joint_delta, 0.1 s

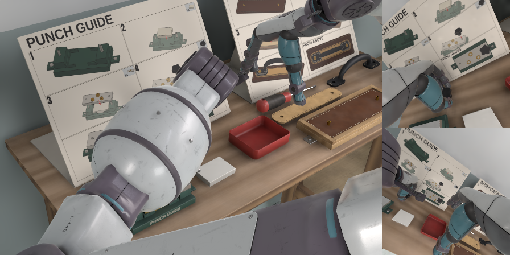R joints 94 47 -71 129 41 -91 73, 636 -93 937, 0 0 -100, 100 2 0, 119, tips 21 -14 152, 30 130 154, 6 130 155. L joints 76 38 -63 112 23 -89 72, 718 104 797, -1 0 -100, -98 -20 1, 26, tips 21 -34 153, 34 -80 154, 9 -82 154. Torso joints 422. Camera 36 544 1442, 65 -48 -59, -58 -81 2

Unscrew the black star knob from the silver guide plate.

R500500500500500501500500 L491500498499489506507485t501487497i499506499m500507498
